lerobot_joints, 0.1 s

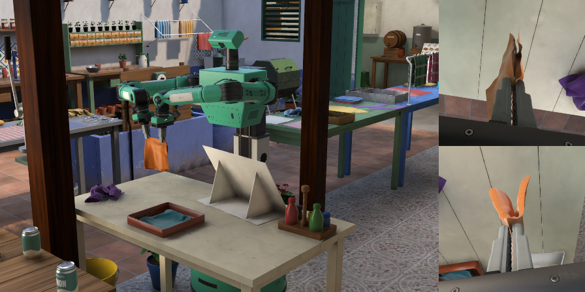R joints 84 47 -83 111 -87 82 155, 546 -157 257, 0 24 -97, -100 4 1, 3. L joints 99 14 -100 94 99 -78 -13, 551 -43 256, -1 -6 -100, 100 -4 -1, 3. Torso joints 703. Base. Camera 2437 1947 887, -74 -63 -24, -65 76 -1
{"right_j1.pos": 84.1, "right_j2.pos": 46.6, "right_j3.pos": -82.8, "right_j4.pos": 110.5, "right_j5.pos": -86.8, "right_j6.pos": 81.7, "right_j7.pos": 155.4, "right_grip.pos": 3, "left_j1.pos": 98.7, "left_j2.pos": 13.9, "left_j3.pos": -100.2, "left_j4.pos": 94.3, "left_j5.pos": 99.0, "left_j6.pos": -77.9, "left_j7.pos": -13.1, "left_grip.pos": 3, "t1.pos": 702.6, "forward.pos": 0.0, "left.pos": 0.0, "turn_left.pos": 0.0}

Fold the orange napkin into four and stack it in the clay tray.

{"right_j1.pos": 84.1, "right_j2.pos": 46.6, "right_j3.pos": -82.8, "right_j4.pos": 110.5, "right_j5.pos": -86.8, "right_j6.pos": 81.7, "right_j7.pos": 155.4, "right_grip.pos": 5, "left_j1.pos": 98.7, "left_j2.pos": 13.9, "left_j3.pos": -100.2, "left_j4.pos": 94.3, "left_j5.pos": 99.0, "left_j6.pos": -77.9, "left_j7.pos": -13.1, "left_grip.pos": 5, "t1.pos": 702.6, "forward.pos": -0.2, "left.pos": -0.1, "turn_left.pos": 0.0}
